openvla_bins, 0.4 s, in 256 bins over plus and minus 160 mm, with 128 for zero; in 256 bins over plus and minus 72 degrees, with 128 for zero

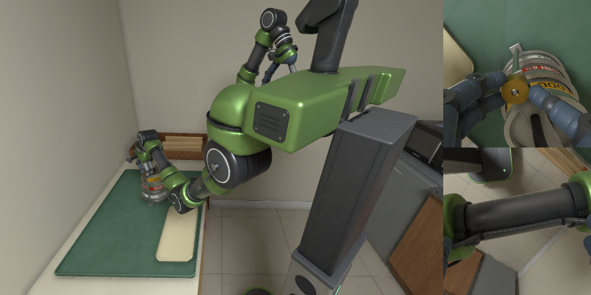R 227 -235 832, -3 88 48, -66 -37 65, 126, tips 0 -75 146, 12 74 147, -12 74 147. L -393 131 1101, -4 88 48, -79 -32 52, 20, tips 0 19 146, 12 -19 147, -12 -18 147. Base. Camera 1697, 3 -88 -48

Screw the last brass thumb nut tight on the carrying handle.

128 128 128 128 128 128 255 128 128 128 128 128 128 128 128 128 128 129 127 130 83 103 51 128 129 128 128 127 128 128 127 128 128 128 128
